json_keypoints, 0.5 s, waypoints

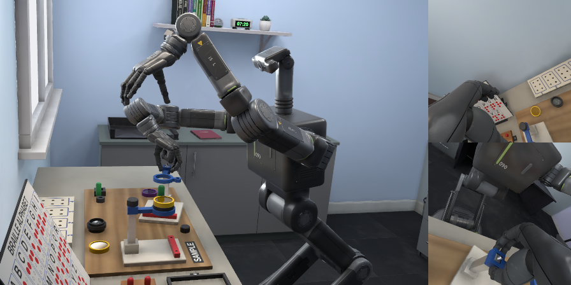R 435 -73 158, 0 4 -100, -89 45 1, 23, tips 15 27 124, 24 65 126, 6 65 125, -10 42 56, -22 42 51. L 595 179 443, 0 0 -100, -100 0 0, 96, tips 15 12 123, 21 -106 124, 4 -106 125, -13 -107 122, -28 -104 102. Base. Camera 973 1408 669, -42 -87 -25, -91 41 7
{"right": {"points": [434.5, -77.6, 278.0, 454.0, -82.8, 157.7, 415.7, -63.3, 158.4], "thumb": [15.2, 27.2, 124.4], "index": [23.6, 65.0, 125.6], "middle": [6.4, 65.4, 125.0], "ring": [-10.5, 42.2, 55.8], "little": [-22.1, 41.7, 50.6]}, "left": {"points": [595.0, 178.7, 563.1, 537.1, 178.7, 443.1, 653.1, 178.8, 443.2], "thumb": [15.1, 12.0, 123.1], "index": [21.1, -105.7, 124.2], "middle": [4.0, -106.2, 125.3], "ring": [-12.5, -106.9, 121.5], "little": [-28.1, -104.4, 102.2]}, "base": [0.0, 0.0, 0.000]}

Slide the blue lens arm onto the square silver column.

{"right": {"points": [434.4, -77.8, 281.6, 456.9, -84.5, 161.3, 412.5, -61.9, 162.1], "thumb": [15.2, 24.1, 124.5], "index": [23.7, 68.1, 125.5], "middle": [6.3, 68.4, 125.1], "ring": [-10.5, 41.4, 55.8], "little": [-21.5, 41.3, 50.9]}, "left": {"points": [595.3, 178.7, 563.0, 537.4, 178.7, 443.0, 653.4, 178.9, 443.0]}, "base": [-0.2, 0.1, 0.000]}
